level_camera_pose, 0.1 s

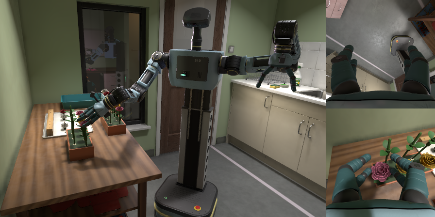R -375 380 1019, -82 56 -14, -18 -1 98, 40, tips 19 -28 131, 19 29 131, -19 30 131, -19 -30 131. L 473 161 911, 0 100 0, -91 0 40, 112, tips 19 66 131, 19 -66 131, -19 -66 131, -19 66 131. Base. Camera 578, 1 29 96, 100 -3 0
R406595505418556486482499598040t500500500i500500500m500500500r500500500 L618540478500600500409500540112t500500500i500500500m500500500r500500500 B500500500

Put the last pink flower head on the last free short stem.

R406595505418556485482499598040m500492500r500508499
